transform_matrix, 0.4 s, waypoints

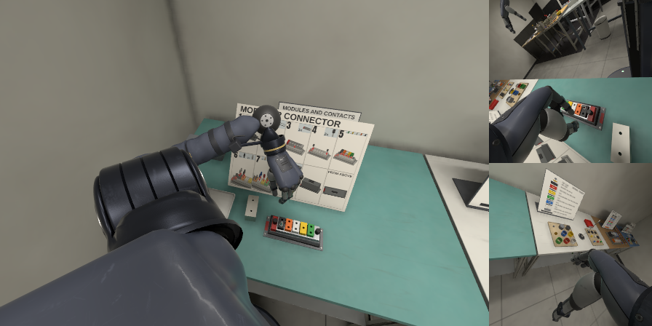R 408 -364 337, 0 0 -100, 100 0 0, 96, tips 15 -12 123, 21 106 124, 4 106 125, -13 107 122, -28 104 102. L 340 289 137, -1 -4 -100, 1 100 -4, 4, tips 15 -33 124, 15 -61 125, 7 -43 68, -10 -40 59, -22 -40 54. Base. Head 59 49. Camera 91 66 647, 34 56 -75, 85 -52 0
right matrix: 0.000 1.000 0.000 0.408 1.000 0.000 0.002 -0.364 0.002 0.000 -1.000 0.337; gripper: 0.096; thumb: 0.015 -0.012 0.123; index: 0.021 0.106 0.124; middle: 0.004 0.106 0.125; ring: -0.013 0.107 0.122; little: -0.028 0.104 0.102
left matrix: -1.000 0.012 -0.005 0.340 0.012 0.999 -0.036 0.289 0.005 -0.036 -0.999 0.137; gripper: 0.004; thumb: 0.015 -0.033 0.124; index: 0.015 -0.061 0.125; middle: 0.007 -0.043 0.068; ring: -0.010 -0.040 0.059; little: -0.022 -0.040 0.054
base: 0.000 0.000 0.000
head: 1.025 0.852

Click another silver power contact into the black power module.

right matrix: 0.000 1.000 0.001 0.408 1.000 0.000 0.000 -0.364 0.000 0.001 -1.000 0.337
left matrix: -0.877 -0.479 0.046 0.330 -0.480 0.877 -0.006 0.389 -0.037 -0.027 -0.999 0.170; gripper: 0.005; thumb: 0.015 -0.032 0.124; index: 0.015 -0.062 0.125; middle: 0.006 -0.042 0.072; ring: -0.010 -0.040 0.064; little: -0.021 -0.039 0.058
